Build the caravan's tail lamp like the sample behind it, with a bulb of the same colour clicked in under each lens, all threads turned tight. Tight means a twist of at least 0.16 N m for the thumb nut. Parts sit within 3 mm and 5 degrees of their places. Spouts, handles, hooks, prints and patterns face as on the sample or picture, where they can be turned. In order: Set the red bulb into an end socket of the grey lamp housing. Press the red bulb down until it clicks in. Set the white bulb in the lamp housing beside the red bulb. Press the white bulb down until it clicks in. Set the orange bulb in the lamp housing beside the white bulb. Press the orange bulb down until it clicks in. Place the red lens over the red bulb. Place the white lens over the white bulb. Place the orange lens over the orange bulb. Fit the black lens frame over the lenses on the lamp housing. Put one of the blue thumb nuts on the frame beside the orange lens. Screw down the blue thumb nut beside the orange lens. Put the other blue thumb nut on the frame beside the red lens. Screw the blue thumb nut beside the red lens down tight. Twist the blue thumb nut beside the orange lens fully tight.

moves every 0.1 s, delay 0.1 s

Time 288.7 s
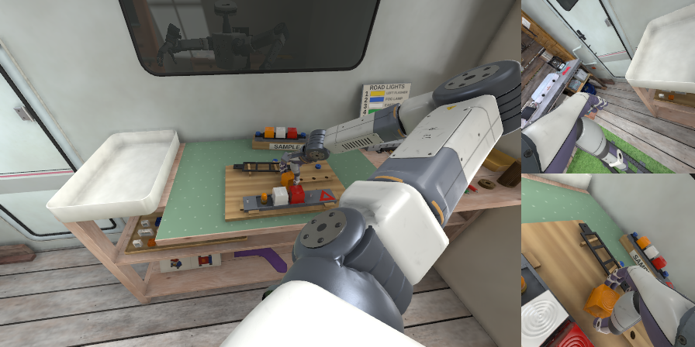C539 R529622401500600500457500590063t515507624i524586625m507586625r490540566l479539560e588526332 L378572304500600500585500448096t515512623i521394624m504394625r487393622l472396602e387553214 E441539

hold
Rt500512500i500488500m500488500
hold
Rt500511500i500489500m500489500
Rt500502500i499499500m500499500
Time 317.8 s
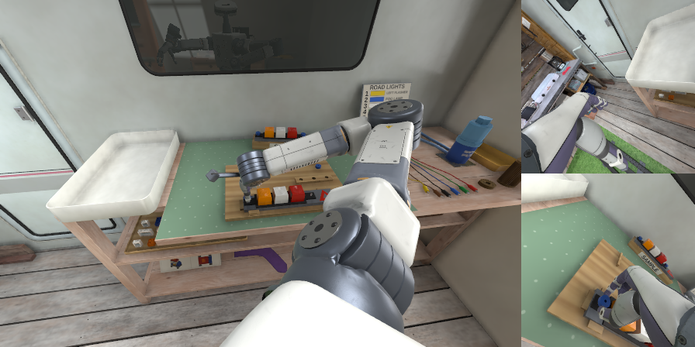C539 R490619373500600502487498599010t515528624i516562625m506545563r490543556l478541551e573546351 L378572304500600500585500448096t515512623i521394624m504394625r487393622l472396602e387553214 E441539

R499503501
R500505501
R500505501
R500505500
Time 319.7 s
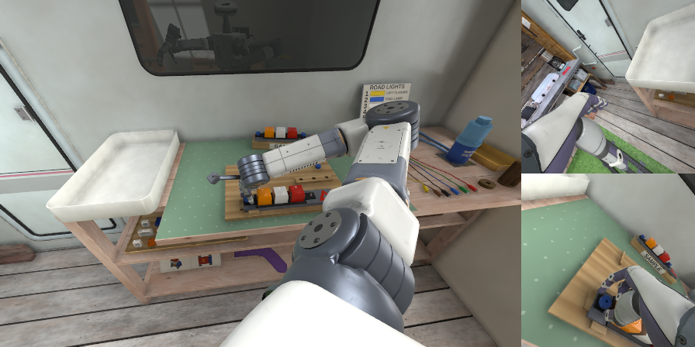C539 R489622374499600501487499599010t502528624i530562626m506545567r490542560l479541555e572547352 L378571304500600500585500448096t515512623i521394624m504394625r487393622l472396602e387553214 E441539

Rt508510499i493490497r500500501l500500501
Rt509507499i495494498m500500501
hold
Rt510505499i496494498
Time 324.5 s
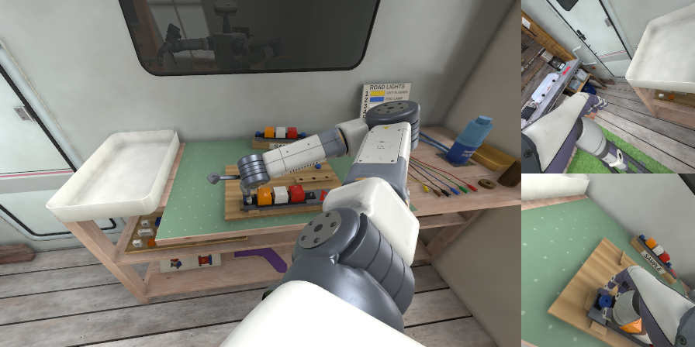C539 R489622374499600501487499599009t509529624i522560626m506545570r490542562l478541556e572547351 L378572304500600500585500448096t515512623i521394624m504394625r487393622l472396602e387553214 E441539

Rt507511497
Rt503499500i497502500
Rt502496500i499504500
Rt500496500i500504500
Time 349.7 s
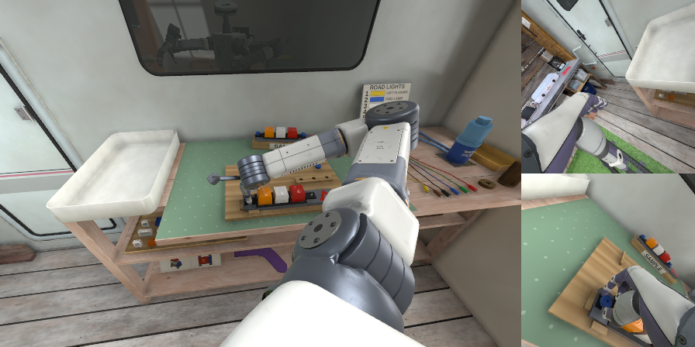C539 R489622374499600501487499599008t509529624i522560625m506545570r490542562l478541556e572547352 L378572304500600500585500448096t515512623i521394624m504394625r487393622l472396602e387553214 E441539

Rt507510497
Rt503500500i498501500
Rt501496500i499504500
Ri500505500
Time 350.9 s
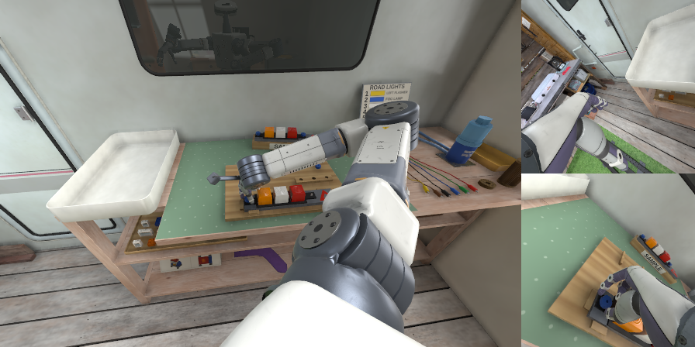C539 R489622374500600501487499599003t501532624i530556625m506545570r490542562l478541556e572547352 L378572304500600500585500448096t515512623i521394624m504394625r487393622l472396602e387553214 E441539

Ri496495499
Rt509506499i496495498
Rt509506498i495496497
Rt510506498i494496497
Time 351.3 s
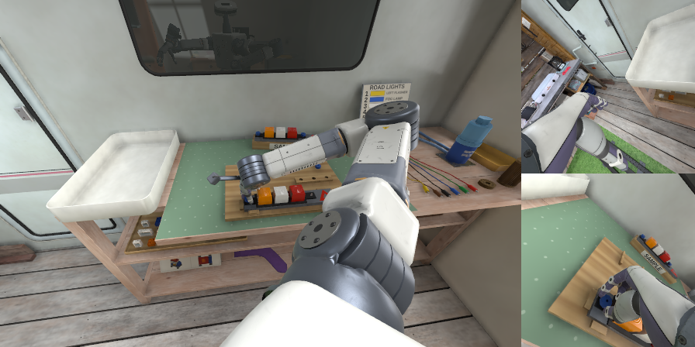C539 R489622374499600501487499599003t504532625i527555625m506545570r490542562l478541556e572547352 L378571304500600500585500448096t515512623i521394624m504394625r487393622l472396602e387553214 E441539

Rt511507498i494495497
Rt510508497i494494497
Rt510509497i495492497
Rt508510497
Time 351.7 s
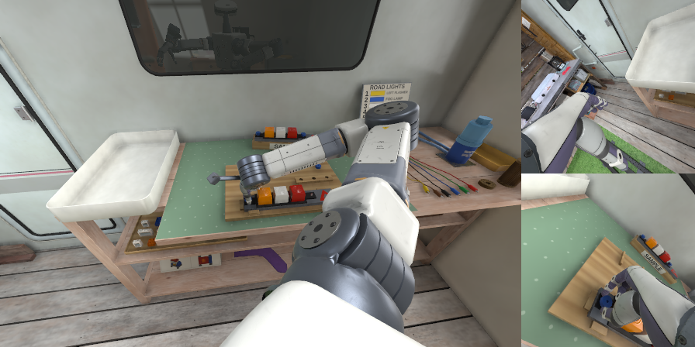C539 R489622374499600501487499599009t511529624i520560625m506545570r490542562l478541556e572547352 L378572304500600500585500448096t515512623i521394624m504394625r487393622l472396602e387553214 E441539

Rt504500500i497501500
Rt502497500i499503500
Rt501496500i499505500
Rt498497500i501504500
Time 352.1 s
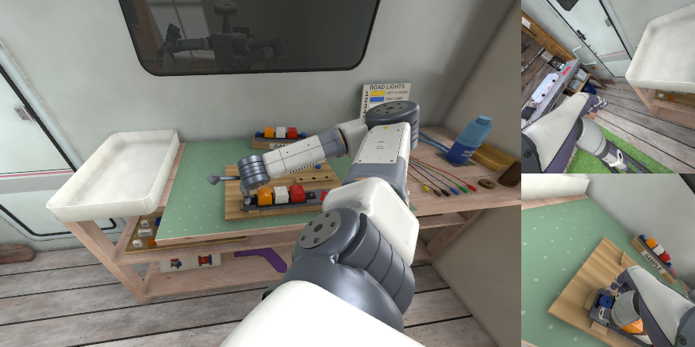C539 R489622374499600501487499599011t516527624i516562625m506545570r490542562l478541556e572547352 L378572304500600500585500448096t515512623i521394624m504394625r487393622l472396602e387553214 E441539

Rt491499500i507501500
Rt486503500i513497500
Rt485507500i514493500
Rt491508500i508492500
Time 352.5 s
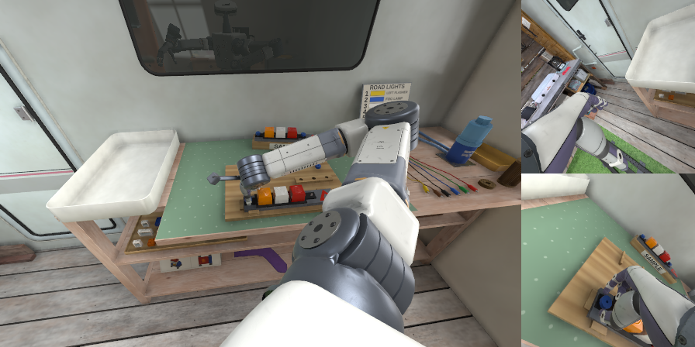C539 R489622374499600501487499599016t511524624i520566625m506545570r490542562l478541556e572547352 L378571304500600500585500448096t515512623i521394624m504394625r487393622l472396602e387553214 E441539

Rt500509499i501492499
Rt507510499i495490498
Rt509511499i494490497
Rt509506500i495494498
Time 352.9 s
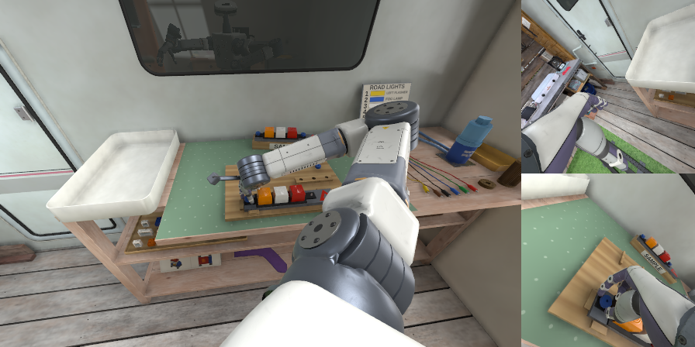C539 R489622374500600501487499599003t501532624i530556625m506545570r490542562l478541556e572547352 L378571304500600500585500448096t515512623i521394624m504394625r487393622l472396602e387553214 E441539

Rt509506499
Rt510506499i495495498
Rt510507498i494495497
Rt511507498i494495497
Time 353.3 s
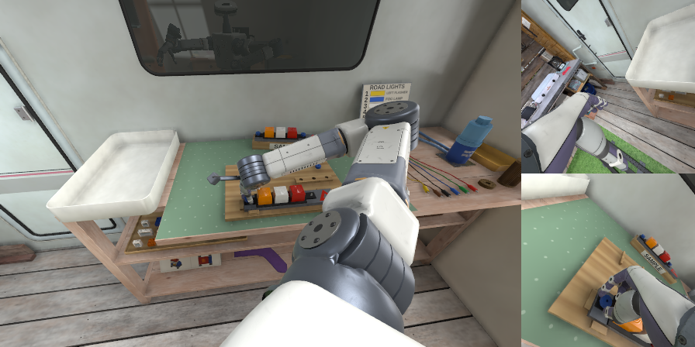C539 R489622374499600501487499599004t504531625i527556625m506545570r490542562l478541556e572547352 L378572304500600500585500448096t515512623i521394624m504394625r487393622l472396602e387553214 E441539

Rt511508497i494494497
Rt510509497i495493497
Rt508510497i495491497
Rt506510497
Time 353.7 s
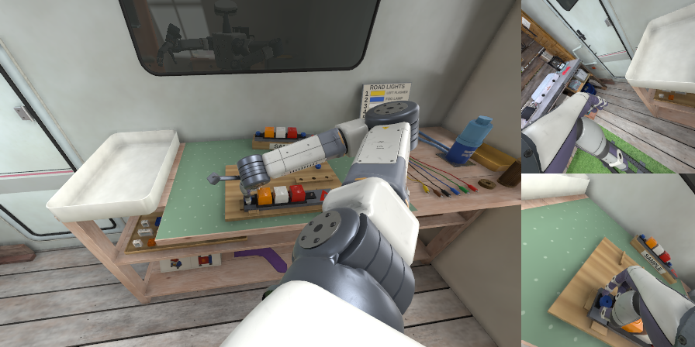C539 R489622374499600501487499599009t513528624i519561626m506545570r490542562l478541556e572547352 L378572304500600500585500448096t515512623i521394624m504394625r487393622l472396602e387553214 E441539

Rt502498500i498502500
Rt501495500i500505500
Rt499495500
Rt494497500i505503500
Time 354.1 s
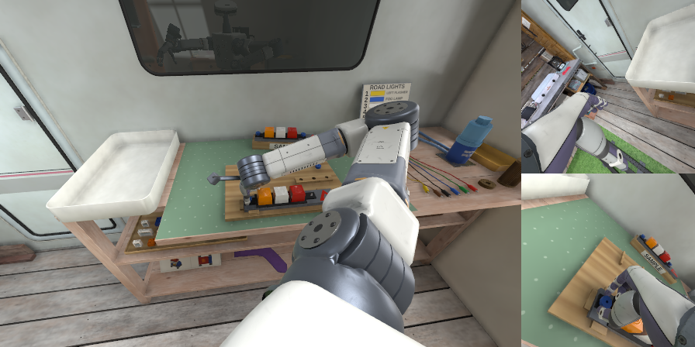C539 R489622374499600501487499599013t517526624i515564626m506545570r490542562l478541556e572547352 L378572304500600500585500448096t515512623i521394624m504394625r487393622l472396602e387553214 E441539

Rt488502500i511498500
Rt485506500i514494500
Rt489508500i511492500
Rt496508499i504492499
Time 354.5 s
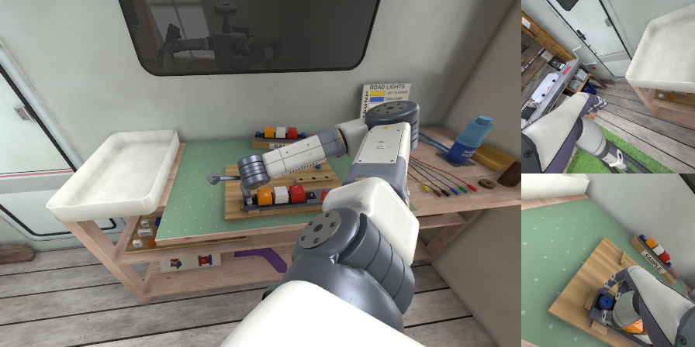C539 R489622374499600501487499599013t505526624i526564626m506545570r490542562l478541556e572547352 L378572304500600500585500448096t515512623i521394624m504394625r487393622l472396602e387553214 E441539

Rt504510499i497491498
Rt507511499i493490497
Rt509508500
Rt508507499i496495498
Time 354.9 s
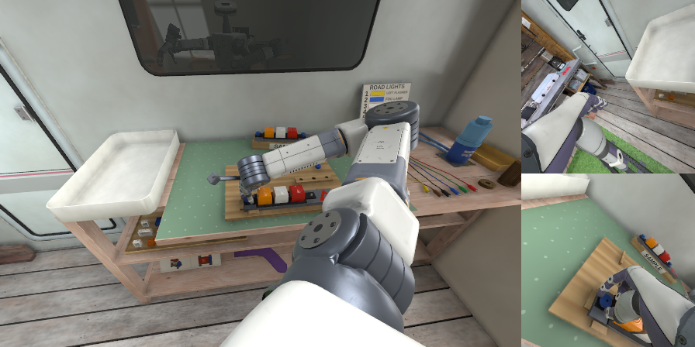C539 R489622373499600501487499599002t502532624i528554625m506545570r490542562l478541556e572547352 L378571304500600500585500448096t515512623i521394624m504394625r487393622l472396602e387553214 E441539

Rt509507499i496495498
Rt509507498i495496498
Rt510507498i494496498
Rt511507497i494495497
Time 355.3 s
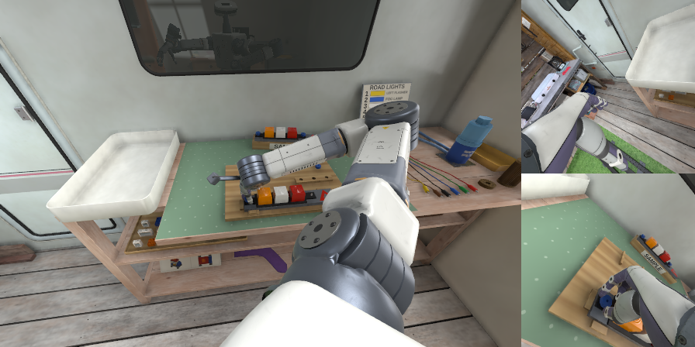C539 R489622373499600501487499599005t505531625i526556625m506545570r490542562l478541556e572547352 L378571304500600500585500448096t515512623i521394624m504394625r487393622l472396602e387553214 E441539

Rt511508497i494493497
Rt510510497i495492497
Rt508510497
Rt502500500i497501500
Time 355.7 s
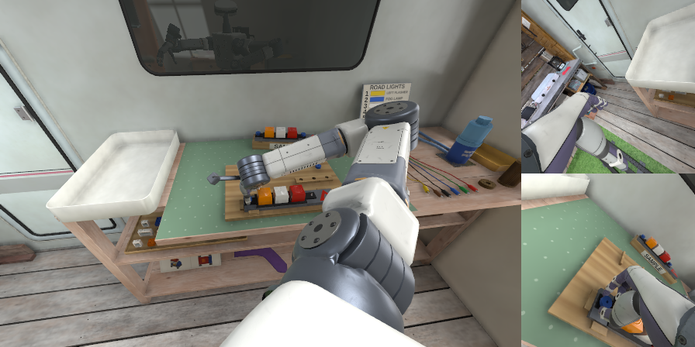C539 R489622374499600501487499599010t515528624i518561626m506545570r490542562l478541556e572547351 L378572304500600500585500448096t515512623i521394624m504394625r487393622l472396602e387553214 E441539

Rt501497500i499504500
Rt500496500i499505500
Rt497497500i503504500
Rt490500500i509501500
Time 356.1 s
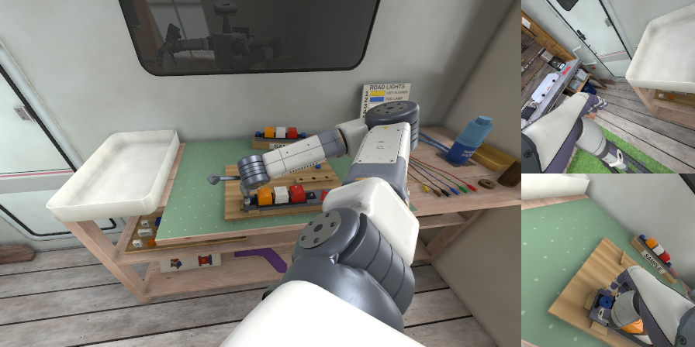C539 R489622374499600501487499599013t517526624i515563626m506545570r490542562l478541556e572547352 L378572304500600500585500448096t515512623i521394624m504394625r487393622l472396602e387553214 E441539

Rt485504500i514496500
Rt486507500i513493500
Rt492508499i506492499
Rt501509499i499491498
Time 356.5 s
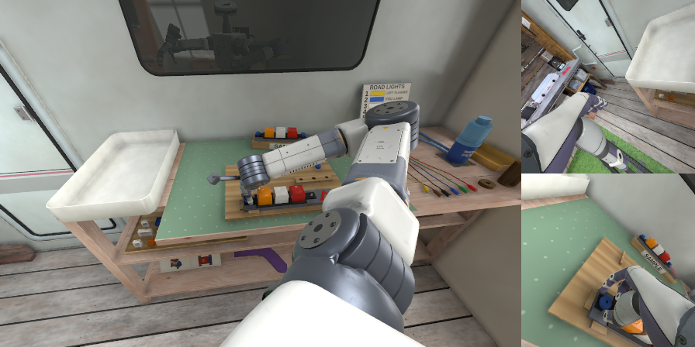C539 R489622374499600501487499599011t503527624i530562626m506545570r490542562l478541556e572547352 L378572304500600500585500448096t515512623i521394624m504394625r487393622l472396602e387553214 E441539

Rt507511499i494490498
Rt508510499i494491498
Rt509507500i496495499
Rt509506499i496495498
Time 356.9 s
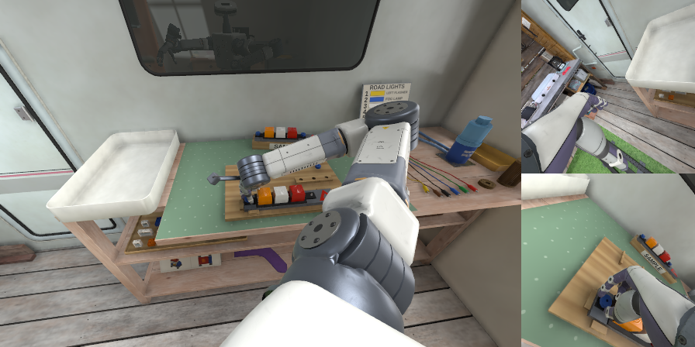C539 R489622373499600501487499599002t502533624i528554625m506545570r490542562l478541556e572547352 L378571304500600500585500448096t515512623i521394624m504394625r487393622l472396602e387553214 E441539

Rt509506499i495496498
Rt510506498i494496497
Rt511507498i494495497
Rt511508497i494494497
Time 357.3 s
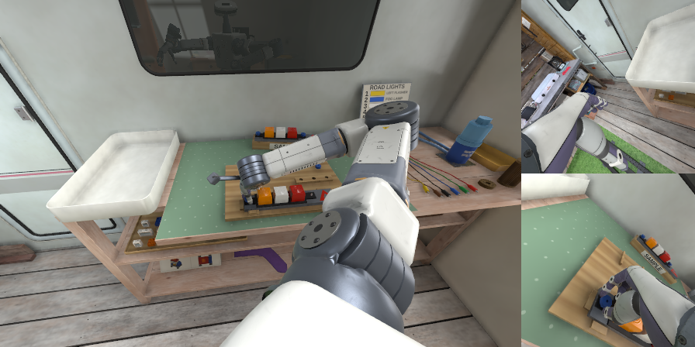C539 R489622374499600501487499599006t506530625i524557626m506545570r490542562l478541556e572547352 L378572304500600500585500448096t515512623i521394624m504394625r487393622l472396602e387553214 E441539

Rt510509497i495493497
Rt509510497
hold
Rt502498500i498502500
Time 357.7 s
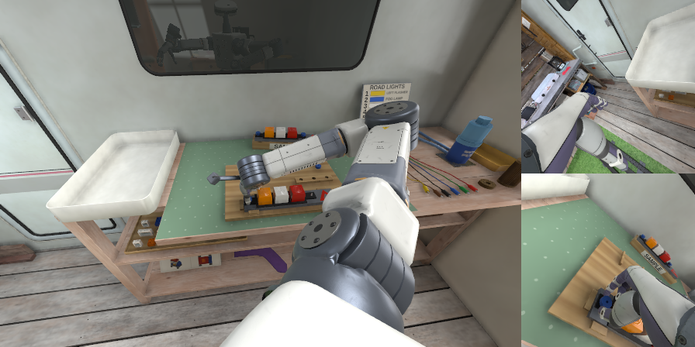C539 R489622374499600501487499599010t514528624i517561626m506545570r490542562l478541556e572547352 L378572304500600500585500448096t515512623i521394624m504394625r487393622l472396602e387553214 E441539

Rt501496500i498505500
Rt499496500i500504500
Rt493498500i506502500
Rt486502500i512498500
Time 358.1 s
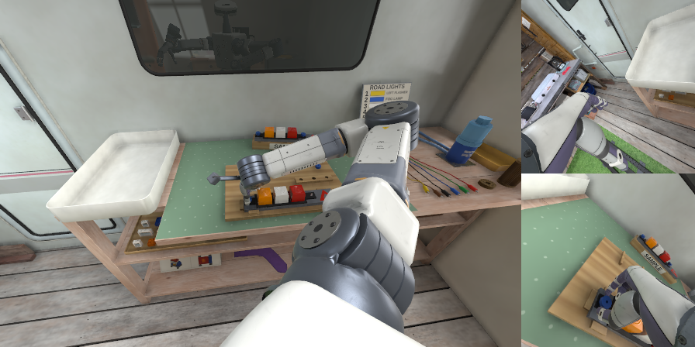C539 R489622374499600501487499599014t517525624i515565625m506545570r490542562l478541556e572547352 L378572304500600500585500448096t515512623i521394624m504394625r487393622l472396602e387553214 E441539

Rt484506500i514494500
Rt490508500i510492500
Rt498509499i502492499
Rt506510499i496490498
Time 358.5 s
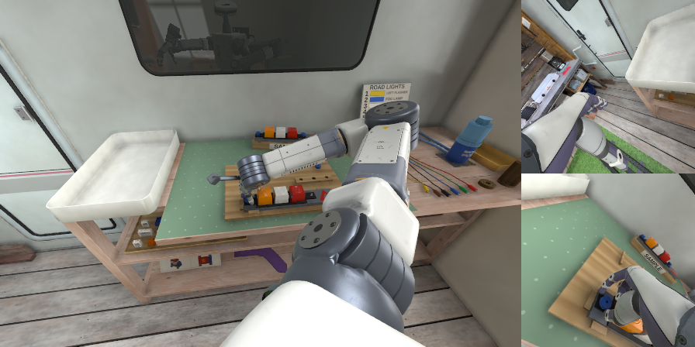C539 R489622374499600501487499599009t500529624i531561626m506545570r490542562l478541556e572547352 L378572304500600500585500448096t515512623i521394624m504394625r487393622l472396602e387553214 E441539

Rt509511499i494490497
Rt509507499i495494498
Rt509506499
Ri495496498
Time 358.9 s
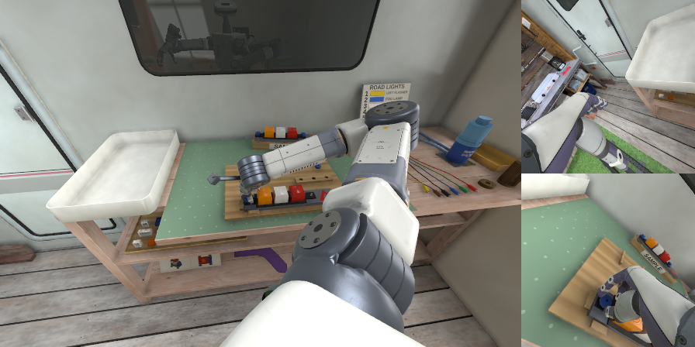C539 R489622373499600501487499599001t503533624i528554625m506545570r490542562l478541556e572547352 L378571304500600500585500448096t515512623i521394624m504394625r487393622l472396602e387553214 E441539

Rt510506499i495496498
Rt510507498i494495497
Rt511507497i494494497
Rt511508497i495493497
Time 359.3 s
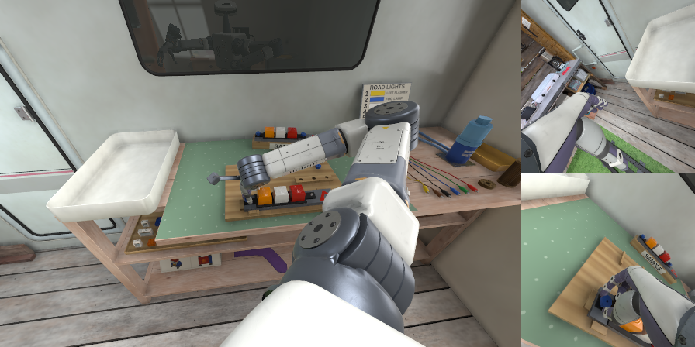C539 R489622374499600501487499599007t507530625i523558626m506545570r490542562l478541556e572547352 L378572304500600500585500448096t515512623i521394624m504394625r487393622l472396602e387553214 E441539

Ri496492497
Rt508511497
Rt503500500i497502500
Rt502496500i498505500
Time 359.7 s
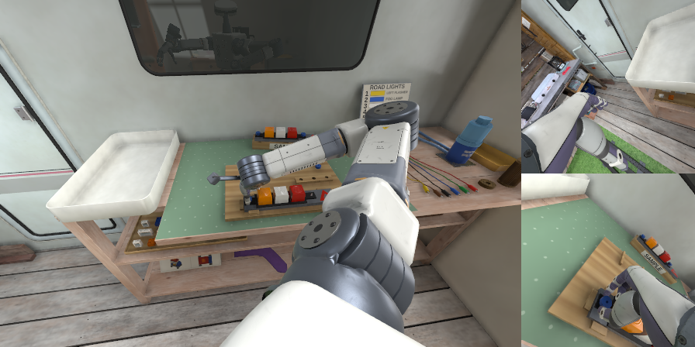C539 R489622374499600501487499599010t515527624i517561625m506545570r490542562l478541556e572547352 L378572304500600500585500448096t515512623i521394624m504394625r487393622l472396602e387553214 E441539

Ri499505500
Rt496497500i504503500
Rt489501500i510499500
Rt484505500i514495500
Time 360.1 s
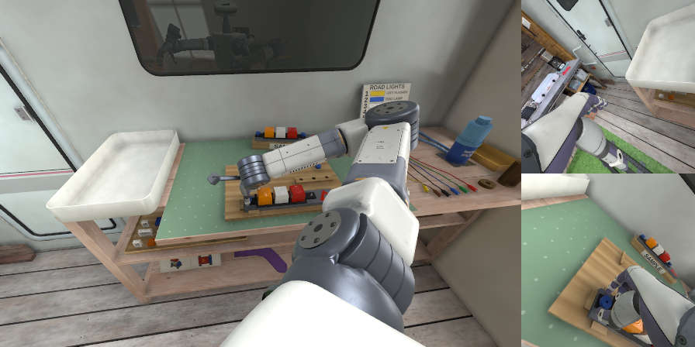C539 R489622374499600501487499599016t516524624i516566626m506545570r490542562l478541556e572547352 L378571304500600500585500448096t515512623i521394624m504394625r487393622l472396602e387553214 E441539

R500501500t486507500i512493500
Rt494508499i505492499
Rt503510499i498491498
Rt508511499i494490498
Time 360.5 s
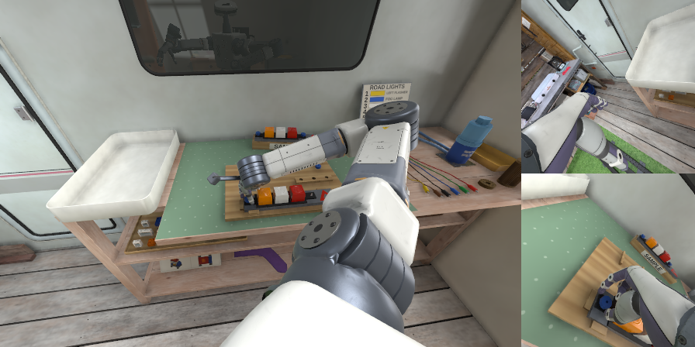C539 R489622374499600501487499599009t500529624i531560626m506545570r490542562l478541556e572547352 L378572304500600500585500448096t515512623i521394624m504394625r487393622l472396602e387553214 E441539

Rt510507500
Ri496495499
Rt509506499i495495497
Rt509506498
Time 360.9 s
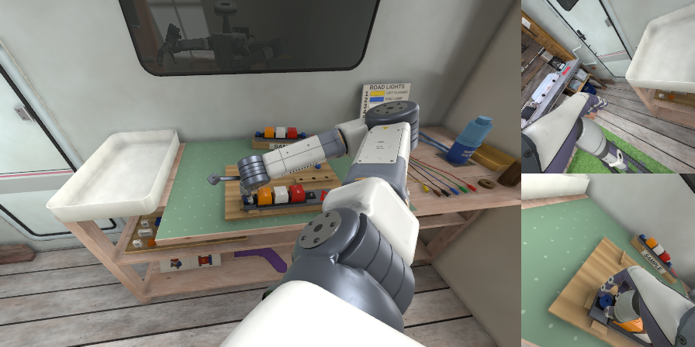C539 R489622374500600501487499599002t503532625i528555626m506545570r490542562l478541556e572547352 L378571304500600500585500448096t515512623i521394624m504394625r487393622l472396602e387553214 E441539

Rt510506498i494495497
Rt511507497i494495497
Rt511508497i494494497
Rt510509497i495492497
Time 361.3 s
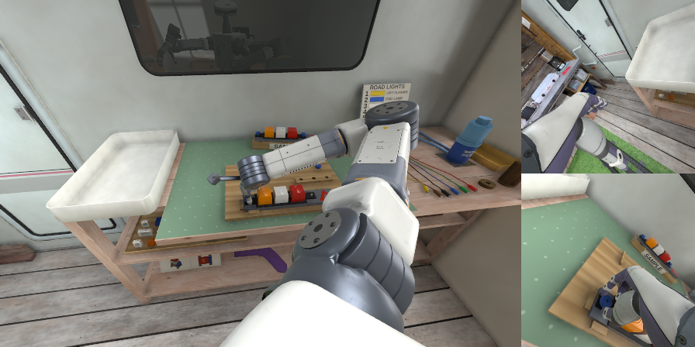C539 R489623374499600501487499599008t509529624i523559625m506545570r490542562l478541556e572547352 L378572304500600500585500448096t515512623i521394624m504394625r487393622l472396602e387553214 E441539

hold
Rt504500500i497501500
Rt502497500i498503500
Rt501495500i498505500
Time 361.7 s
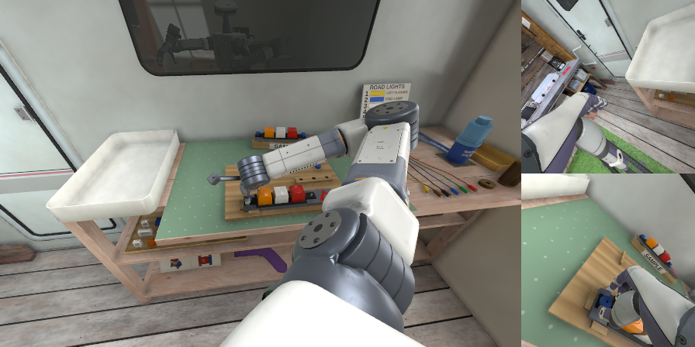C539 R489623374499600501487499599010t516528624i517562625m506545570r490542562l478541556e572547352 L378571304500600500585500448096t515512623i521394624m504394625r487393622l472396602e387553214 E441539

Rt498496500i501503500
Rt491499500i507501500
Rt486504500i513497500
Rt485508500i514493500
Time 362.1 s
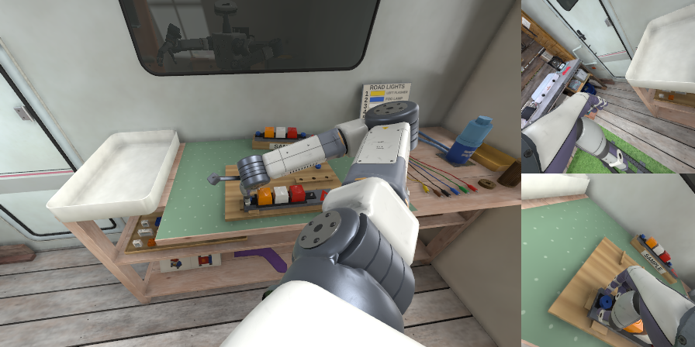C539 R489623374499600501487499599017t515523624i516566626m506545570r490542562l478541556e572547352 L378572304500600500585500448096t515512623i521394624m504394625r487393622l472396602e387553214 E441539

Rt491508500i508492500
Rt500509500i501492499
Rt507510499i495490498
Rt509511499i494490497
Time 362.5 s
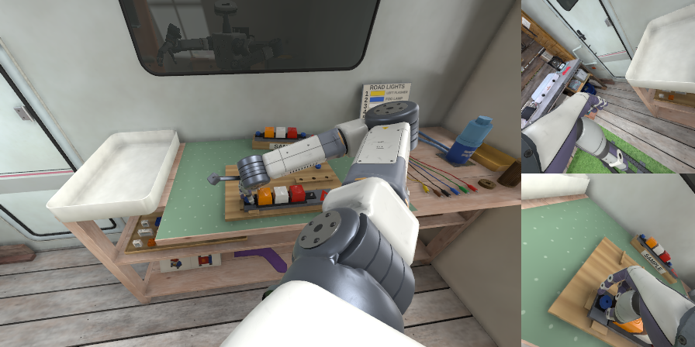C539 R489622374499600501487499599005t500531624i531557625m506545570r490542562l478541556e572547352 L378572304500600500585500448096t515512623i521394624m504394625r487393622l472396602e387553214 E441539

Rt509507499i495494498
Rt509506499
Rt509506499i495495498
Rt510506498i494496497
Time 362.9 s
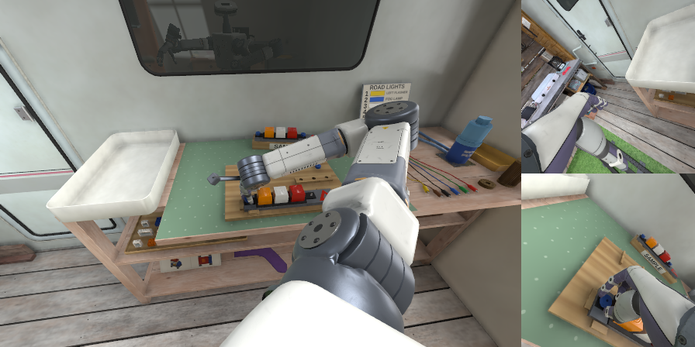C539 R489622373499600501487499599003t503532624i527555625m506545570r490542562l478541556e572547352 L378571304500600500585500448096t515512623i521394624m504394625r487393622l472396602e387553214 E441539

Rt511507498i494495497
Rt511508498i494494497
Rt511509497i495492497
Rt510510497i496491497
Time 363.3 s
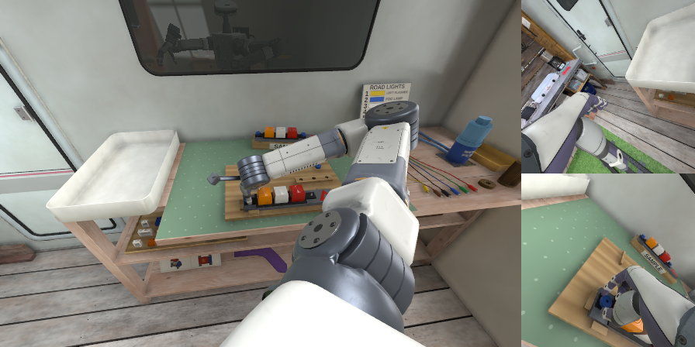C539 R489623374499600501487499599009t509529625i521560626m506545570r490542562l478541556e572547352 L378572304500600500585500448096t515512623i521394624m504394625r487393622l472396602e387553214 E441539

hold
Rt502499500i498502500
Rt500496500i498505500
Rt499496500i499505500
